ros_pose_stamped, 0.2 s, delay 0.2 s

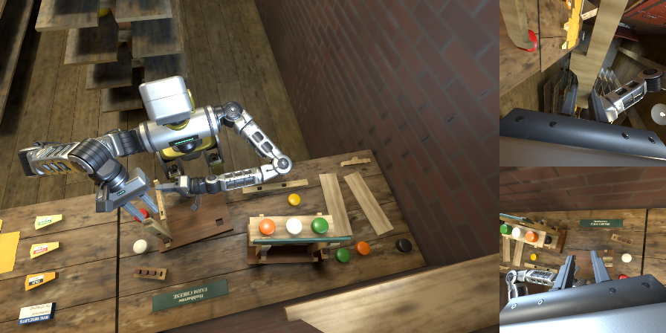R 423 -138 468, 44 20 -88, 16 -98 -15, 31. L 246 -144 204, -27 -96 -6, -1 -6 100, 21. Base. Camera 673 37 1119, -40 18 -90, 35 94 4
right_pose: {position: {x: 0.4234, y: -0.1376, z: 0.4678}, orientation: {x: -0.966, y: -0.059, z: -0.233, w: 0.090}}
right_gripper: {position: 0.0310}
left_pose: {position: {x: 0.2462, y: -0.1435, z: 0.2036}, orientation: {x: 0.722, y: -0.100, z: -0.096, w: 0.678}}
left_gripper: {position: 0.0211}
base: {forward: 0.0000, left: 0.0000, turn_left: 0.000}

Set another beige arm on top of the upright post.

right_pose: {position: {x: 0.4233, y: -0.1376, z: 0.4681}, orientation: {x: -0.966, y: -0.059, z: -0.233, w: 0.090}}
left_pose: {position: {x: 0.2532, y: -0.1723, z: 0.2081}, orientation: {x: 0.701, y: -0.098, z: -0.098, w: 0.700}}
left_gripper: {position: 0.0000}
